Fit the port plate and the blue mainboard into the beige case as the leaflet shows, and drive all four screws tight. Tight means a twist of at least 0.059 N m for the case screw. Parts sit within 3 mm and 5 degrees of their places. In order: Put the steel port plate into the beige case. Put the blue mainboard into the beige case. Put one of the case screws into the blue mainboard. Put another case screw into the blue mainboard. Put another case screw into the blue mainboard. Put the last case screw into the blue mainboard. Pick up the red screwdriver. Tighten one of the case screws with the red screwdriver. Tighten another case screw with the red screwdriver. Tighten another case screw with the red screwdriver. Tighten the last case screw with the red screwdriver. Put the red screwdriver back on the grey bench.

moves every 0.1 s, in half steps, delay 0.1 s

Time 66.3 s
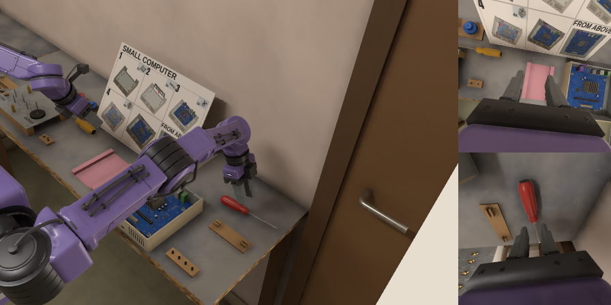C540 R532731470525595483555500584026e482646410 L416700512533587538576500435046e318632501

R537540473
R522532484
R511528491
R504526496
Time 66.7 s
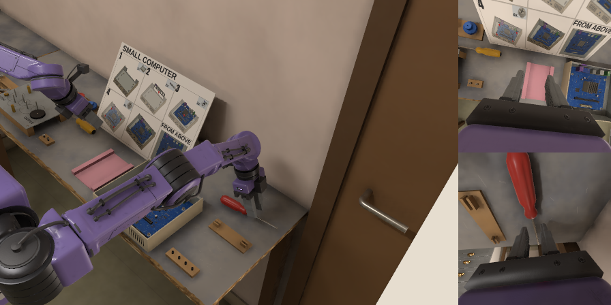C540 R538737465526595483554500584026e484651408 L416700512533587538576500435046e318632501

R502526498
R500526500
R500520500
hold
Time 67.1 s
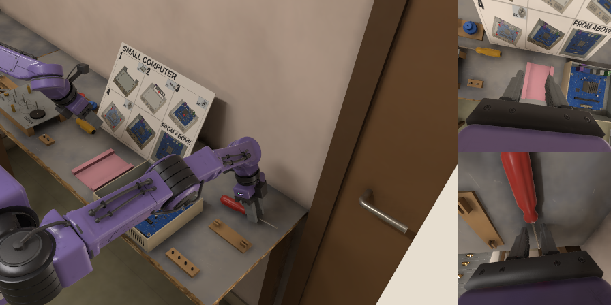C540 R539742464526595483554500584026e484655409 L416700512533587538576500435046e318632501

hold
hold
hold
R500502500500500500474
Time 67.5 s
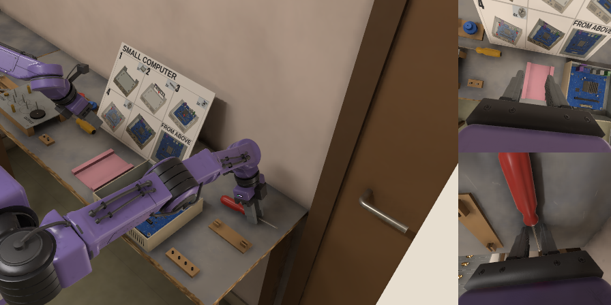C540 R539743464526595483554500584026e483656409 L416700512533586538576500435046e318632501

hold
hold
hold
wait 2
R502482500
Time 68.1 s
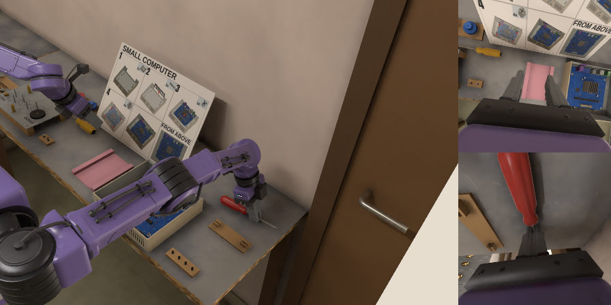C540 R539743464526595483554500584004e483656409 L416700512533586538576500435046e318632501

R502458500
R500426500
R494406499504502504500e509412485
R476404502517506510500
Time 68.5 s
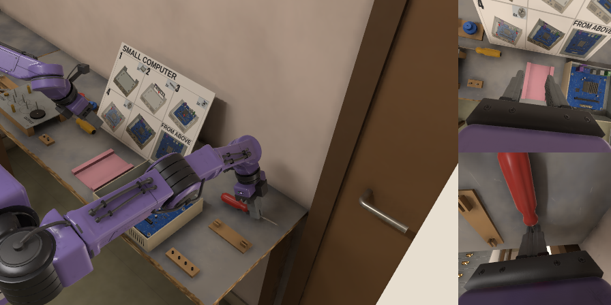C540 R539738465527595483554500584004e485652408 L417700512533587538576500435046e318632501

R457412504531512517500 L502496496498498500500
R435430506548516527500 L519488488494490503500
R419442508559520534500 L541474474485478505500
R407448511567520539500 L566460456477462508500
